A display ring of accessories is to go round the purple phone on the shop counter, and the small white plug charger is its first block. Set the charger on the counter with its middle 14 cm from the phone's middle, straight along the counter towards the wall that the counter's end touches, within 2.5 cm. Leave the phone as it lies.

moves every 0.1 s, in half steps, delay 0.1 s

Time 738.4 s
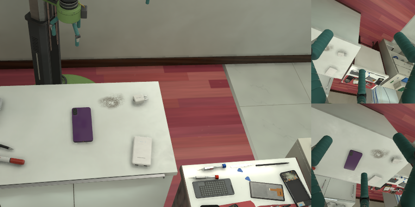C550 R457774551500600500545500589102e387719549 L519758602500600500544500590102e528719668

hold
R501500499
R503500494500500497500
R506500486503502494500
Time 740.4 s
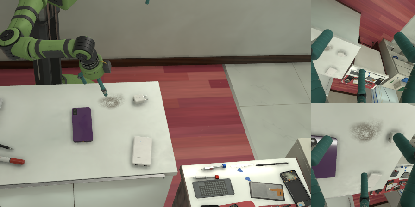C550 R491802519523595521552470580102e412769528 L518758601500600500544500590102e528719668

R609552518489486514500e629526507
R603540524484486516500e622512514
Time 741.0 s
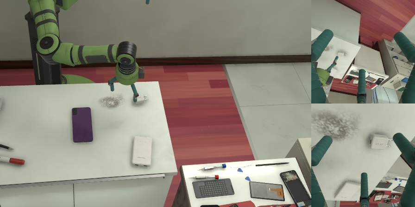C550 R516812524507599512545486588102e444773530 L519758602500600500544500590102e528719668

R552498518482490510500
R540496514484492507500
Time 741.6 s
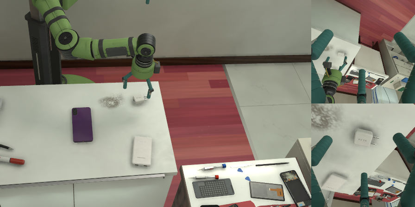C550 R526812528500600500539500592102e459771536 L519758602500600500544500590102e528719668

hold
R500516500500500500464e492498497
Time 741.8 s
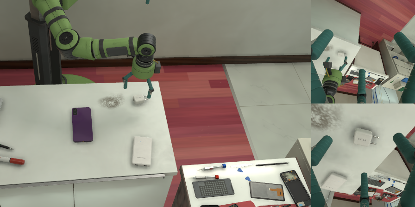C550 R527812528500600500539500592102e459771536 L519758602500600500544500590102e528719668

R500532500e491494494
R499548499
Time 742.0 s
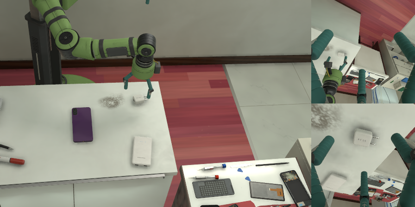C550 R527813528500600500539500592089e459771536 L519758602500600500544500590102e528719668

R499554499
R499554499
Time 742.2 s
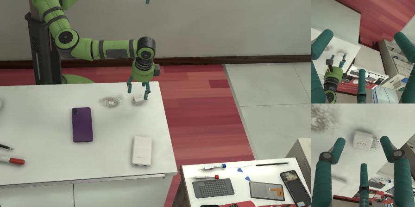C550 R527816528500600500539500592066e458770536 L519758602500600500544500590102e528719668

R500546500
R500534500
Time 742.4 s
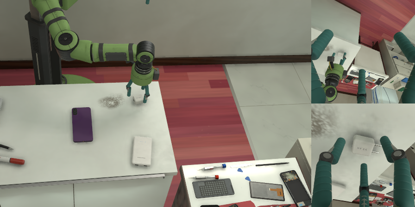C550 R526822528500600500539500592066e458772536 L519758602500600500544500590102e528719668

R501522501
hold
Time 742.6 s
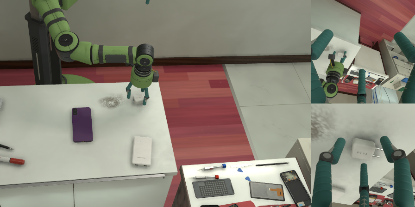C550 R527824528500600500539500592066e458773536 L519758602500600500544500590102e528719668

R500506500
hold
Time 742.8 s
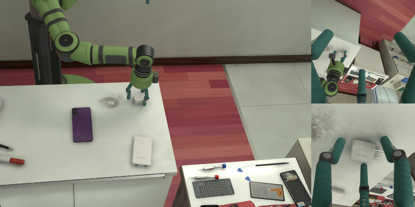C550 R527825528500600500539500592066e458774536 L519758602500600500544500590102e528719668

R500500500500500500460
R500500500500500500460
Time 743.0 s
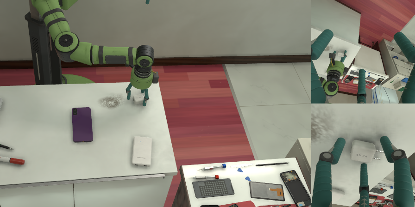C550 R527826528500600500539500592066e457774536 L519758602500600500544500590102e528719668

R500500500500500500460
R500500500500500500460
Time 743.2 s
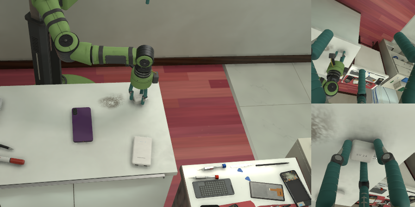C550 R527825528500600500539500592043e458774536 L519758602500600500544500590102e528719668

R500500500500500500460
R500500500500500500460
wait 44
R500496500
R497476500
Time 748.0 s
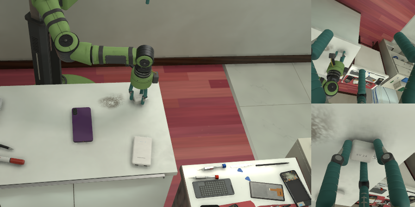C550 R527826528500600500539500592042e457774536 L519758602500600500544500590102e528719668

R496454499
R489440494
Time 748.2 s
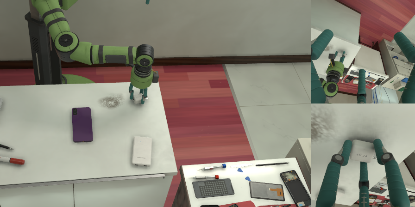C550 R526824528500600500539500592042e457774536 L519758602500600500544500590102e528719668

R482440493
R482458493
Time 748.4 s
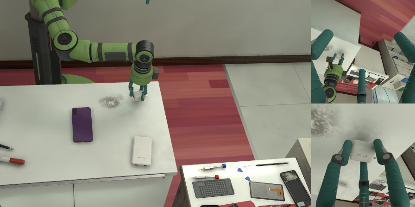C550 R525818527500600500539500592042e457772535 L519758602500600500544500590102e528719668

R489478494500500500500
hold
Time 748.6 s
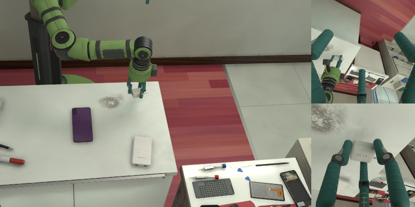C550 R524815526500600500539500592042e456770534 L518758602500600500544500590102e528719668

hold
hold
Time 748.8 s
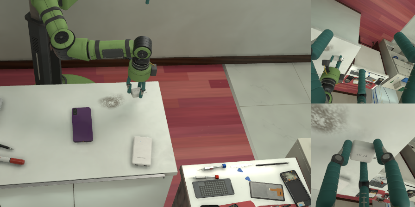C550 R524814526500600500539500592042e455769534 L518758602500600500544500590102e528719668

hold
hold
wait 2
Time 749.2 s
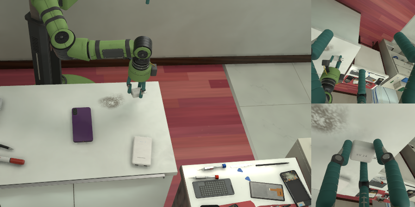C550 R524814526500600500539500592042e455769534 L519758602500600500544500590102e528719668

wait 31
R480498492500504500500
R459496482500510500500
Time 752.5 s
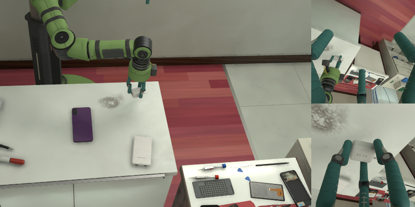C550 R524814526500600500539500592042e455769534 L519758602500600500544500590102e528719668

R424496466500516500500
R398494455500518500500
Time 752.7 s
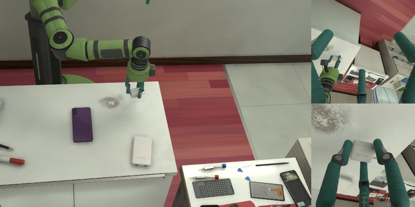C550 R521814525500600500541500591042e453770533 L519758602500600500544500590102e528719668

R381494447500520500500
R377494445500520500500
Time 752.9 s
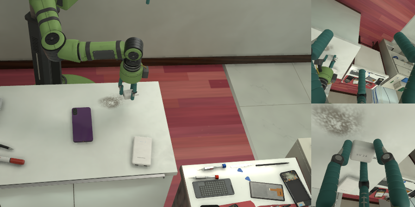C550 R513814522500600499545500589042e445770530 L519758602500600500544500590102e528719668

R377494445501522501500
R377496445501522501500
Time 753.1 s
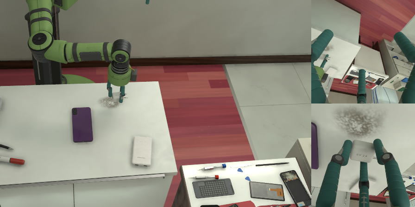C550 R503813517501600499551500586042e435769528 L518758601500600500544500590102e528719668

R377496445501522501500
R377498445500522500500
